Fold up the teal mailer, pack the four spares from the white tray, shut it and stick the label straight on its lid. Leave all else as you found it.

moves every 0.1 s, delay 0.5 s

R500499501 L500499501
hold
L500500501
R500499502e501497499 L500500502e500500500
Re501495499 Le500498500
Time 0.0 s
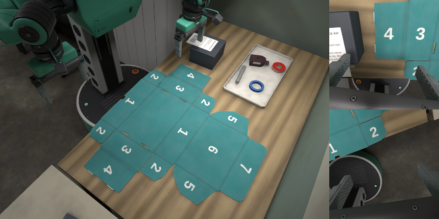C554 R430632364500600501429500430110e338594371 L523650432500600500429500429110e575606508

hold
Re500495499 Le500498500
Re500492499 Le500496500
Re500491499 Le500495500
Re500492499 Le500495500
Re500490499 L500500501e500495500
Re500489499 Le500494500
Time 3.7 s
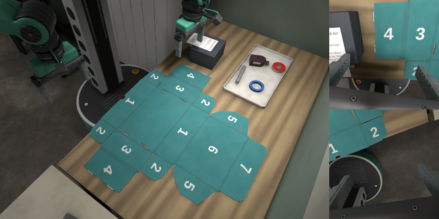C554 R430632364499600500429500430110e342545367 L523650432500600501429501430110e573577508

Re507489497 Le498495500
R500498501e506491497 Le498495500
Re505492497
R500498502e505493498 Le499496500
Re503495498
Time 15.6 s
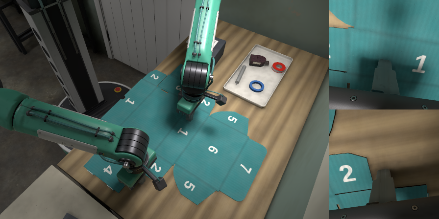C554 R480682316500600500442500419000e394596337 L522680372500600500442500419000e533582454

R511501513
R508501510
R505500507
R504492506
R505483507
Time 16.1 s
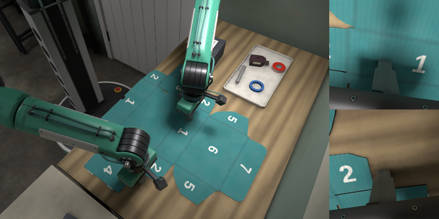C554 R481682316499600500442499419000e395596338 L522680372501600500442500419000e533582454

R506477509e499492493
R508477511e501491494
R509479514
R511482517
R516487523
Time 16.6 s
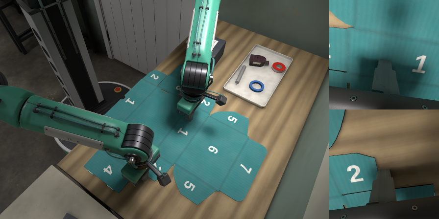C554 R482681318499600499442499419000e396597338 L522680372501600500442501419000e533582454

R520492530
R524500535 L499507501
R522505530
R519510526
R516516523
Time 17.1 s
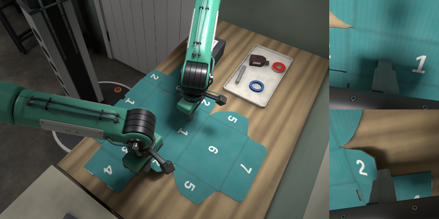C554 R485670322500600499442499419000e395593335 L522680372501600500442501419000e533582454

R513523519
R509526513
R504518507
R502504503
R507489510e507494500
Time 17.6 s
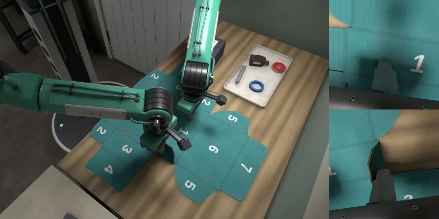C554 R496670337500600500442500419000e404595341 L522680372500600500442500419000e533582454

R512478518
R511467516
R506464510 L501504503
R504476506 L506490510
R503494506 L513476520
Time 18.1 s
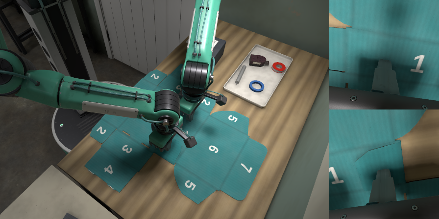C554 R500679343500600500442500419000e410598348 L522680372500600500442500419000e533582454

R499511503 L521475530e522482530
R495521498 L527485539e520485535
R494526495 L530495542e516492537
R496526496 L531499542e513493537
R497525498 L529506540e509496533
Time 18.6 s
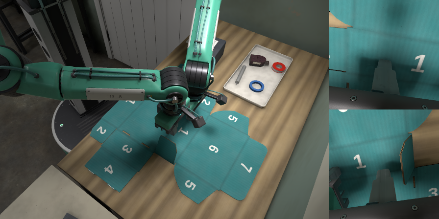C554 R505666349500600500442500419000e412594346 L523679373500600500442500419000e534582456

R498521500 L527513537e505501528
R498511500 L516520524e500507513
R498504500 L506522510
R498504500 L500514501500500500500
L499504499
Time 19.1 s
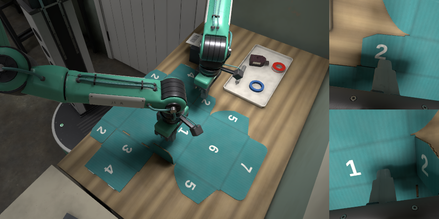C554 R504676348500600500442500419000e413597349 L537673393500600500442500419000e545574476

hold
hold
R498506500 L497501497
R498507500 L494501494
L491501491
